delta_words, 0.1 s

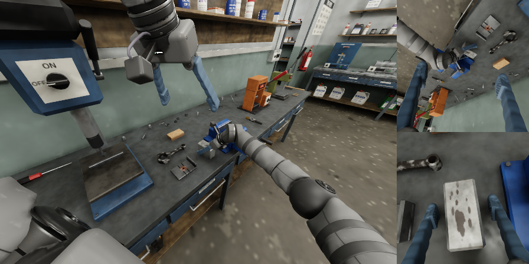R 42 541 589, -47 77 43, 68 0 74, 90. L -25 132 318, 21 89 40, -93 5 38, 124. Head 26 35. Camera 583, 0 58 81, 100 0 0

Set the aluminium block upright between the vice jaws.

R left 2 down 4 away 2 tipaway 0 L tipaway 0
